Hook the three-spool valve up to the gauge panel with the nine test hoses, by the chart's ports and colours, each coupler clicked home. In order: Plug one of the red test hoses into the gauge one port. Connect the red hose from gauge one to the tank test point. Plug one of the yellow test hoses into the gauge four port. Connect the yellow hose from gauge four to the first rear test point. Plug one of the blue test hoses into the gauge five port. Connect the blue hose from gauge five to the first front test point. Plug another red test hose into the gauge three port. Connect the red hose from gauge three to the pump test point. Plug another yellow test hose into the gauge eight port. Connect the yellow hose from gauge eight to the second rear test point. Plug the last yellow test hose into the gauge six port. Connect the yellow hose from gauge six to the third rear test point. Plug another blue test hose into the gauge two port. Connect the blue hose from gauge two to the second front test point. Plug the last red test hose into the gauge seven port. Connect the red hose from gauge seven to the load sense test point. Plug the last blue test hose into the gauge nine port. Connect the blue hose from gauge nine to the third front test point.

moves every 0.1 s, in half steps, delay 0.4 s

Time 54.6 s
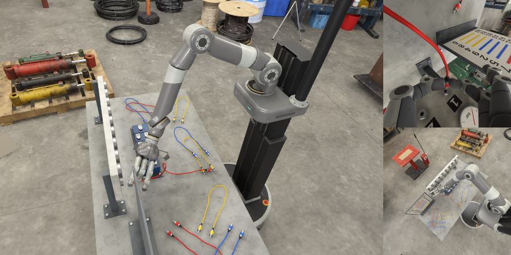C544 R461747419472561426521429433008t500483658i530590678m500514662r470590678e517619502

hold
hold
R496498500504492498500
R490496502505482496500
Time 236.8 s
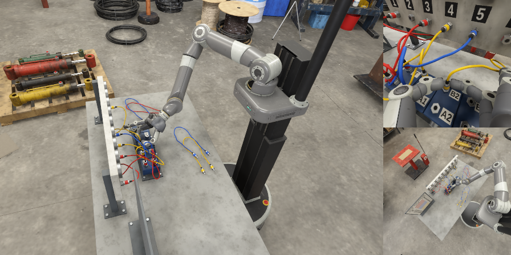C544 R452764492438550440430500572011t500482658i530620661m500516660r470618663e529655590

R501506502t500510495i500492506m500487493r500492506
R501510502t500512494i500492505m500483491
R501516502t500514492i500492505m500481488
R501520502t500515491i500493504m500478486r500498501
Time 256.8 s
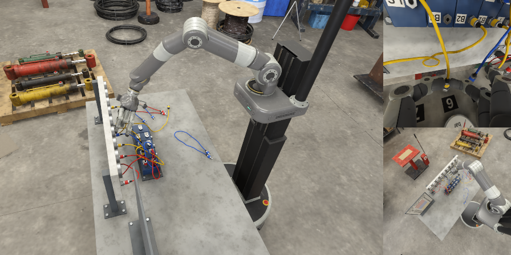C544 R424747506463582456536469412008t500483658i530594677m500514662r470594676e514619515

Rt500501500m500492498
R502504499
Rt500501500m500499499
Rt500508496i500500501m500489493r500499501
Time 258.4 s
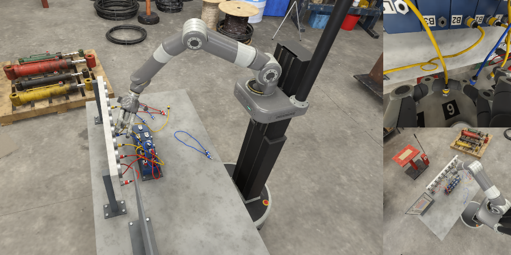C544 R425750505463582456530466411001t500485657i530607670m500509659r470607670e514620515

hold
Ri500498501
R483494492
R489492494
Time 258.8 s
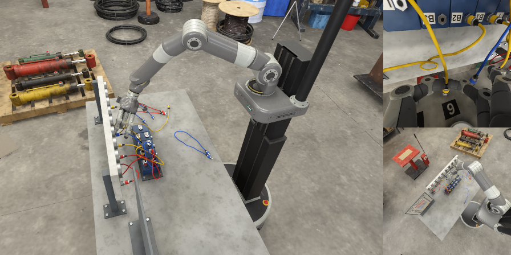C544 R424750505463582456530466411000t500485657i530600675m500509659r470598674e513621515

R494492496
R500492500
R504492500
R505494502
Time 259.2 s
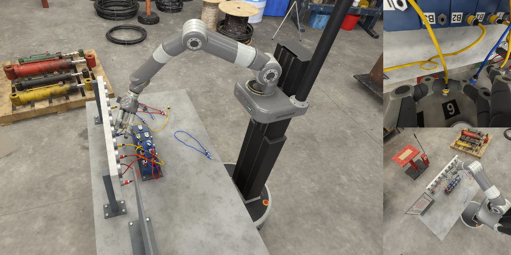C544 R424750505462581456530466411000t500485657i530598675m500509659r470595676e513621515

hold
hold
Rt500517489i500502499m500475481r500502499
Rt500508495i500513492m500488491r500514493
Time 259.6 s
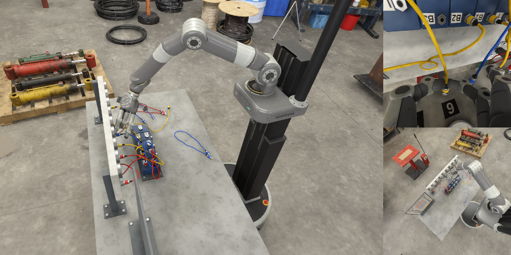C544 R424749505462581456530466411000t500485657i530598676m500509660r470595676e514620515

Rt500497499i500517490m500504498r500521487
Rt500493501i500523484m500511500r500525483
Rt500493501i500515489m500512500r500516489
Ri500511491r500510492
Rt500498500m500503501r500505496
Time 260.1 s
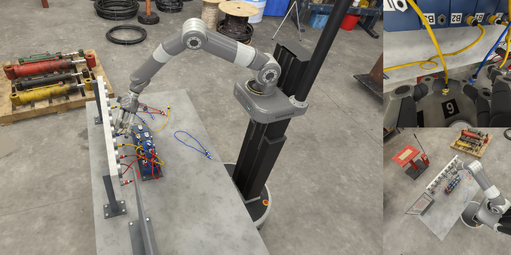C544 R425749505463581456530466411001t500485658i530603672m500509660r470602673e514620515

hold
R508488508
R518466521m500499500
R536456548499506498500
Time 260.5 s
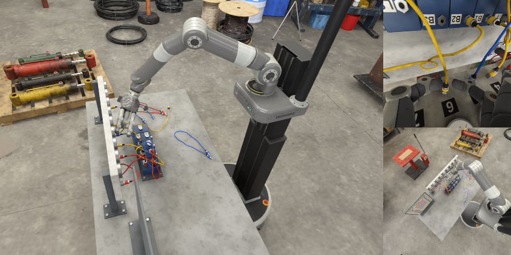C544 R425749505462581456531466411019t500478658i530623658m500521660r470622659e514619515

R555462576496516495500
R564476592491528495500
R564490592486540497500
R557500582484546503500
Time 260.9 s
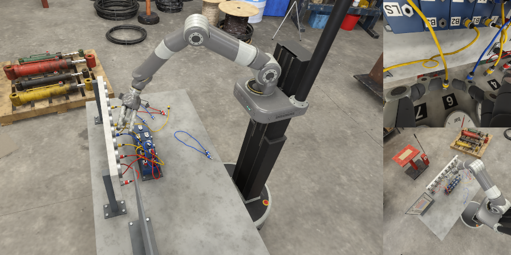C544 R428744508462581456530466411018t500478658i530625657m500520660r470625657e516616516

R549502568485546506500
R543502560490546507500
R541502554496546506500
R540502552501544506500
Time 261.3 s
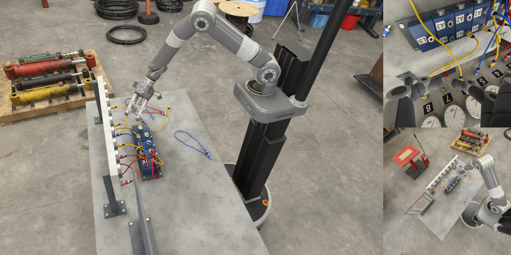C544 R441740528452578460506458409018t500478658i530625657m500520660r470625657e522605525

R538502553504542505500
R539504555508542503500e505492465
R538504553510540502500e502496454
R536504552511538500500
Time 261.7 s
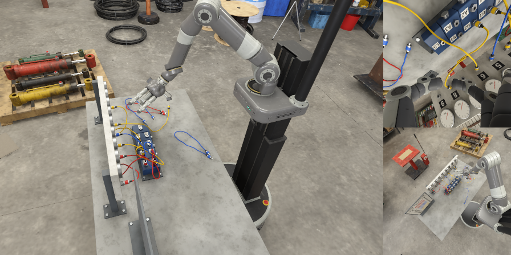C544 R450740541437573475477452415018t500478658i530625657m500520660r470625657e526600531

R536506552512538497500
R534510553513538494500
R532512549514538492500
R532516549513538490500
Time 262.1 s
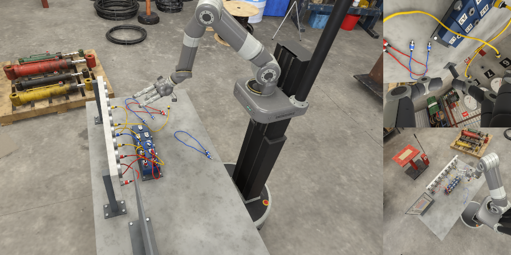C544 R459741554431573500453456424018t500478658i530625657m500520660r470625657e527598526

R532520549511536491500
R530524548509536490500
R528528549508538488500
R524532546505540487500
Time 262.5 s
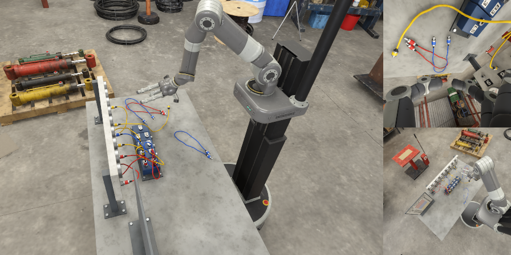C544 R467743566439575525431464437018t500478658i530625657m500520660r470625657e526599516

R524538544501540487500
R524546546498540486500
R527556552496542486500
R524562546495536489500
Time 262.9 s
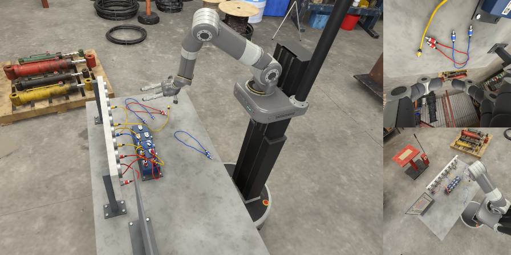C544 R475749578455578544413474457018t500478658i530625657m500520660r470625657e523606506

R520566535494524492500
R514558522497512493500
R507540510498504496500
R500522500
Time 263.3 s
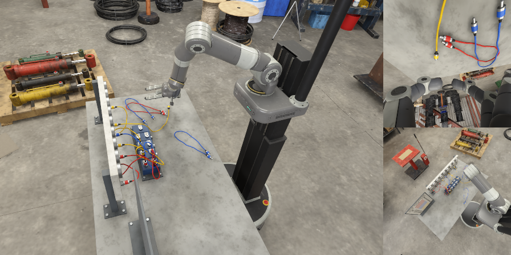C544 R481760589478582553402482487018t500478658i530625657m500520660r470625657e517618503

R502510499
R500504500
hold
hold
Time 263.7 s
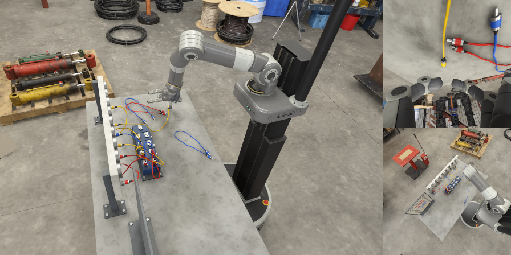C544 R484771593486584552401486496018t500478658i530625657m500520660r470625657e512629507

R499500498
hold
hold
hold
R500522500500498500500
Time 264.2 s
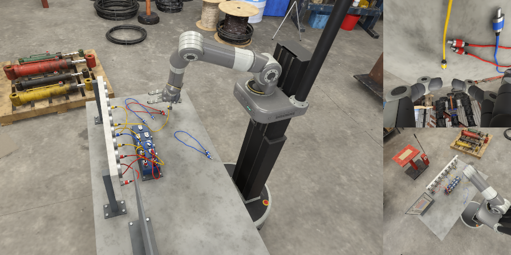C544 R484772593486584552401486495018t500478658i530625657m500520660r470625657e511630508

R498544501
R499556503502496499500
R498554501
R500544500501496502500
R500532500
R502518499
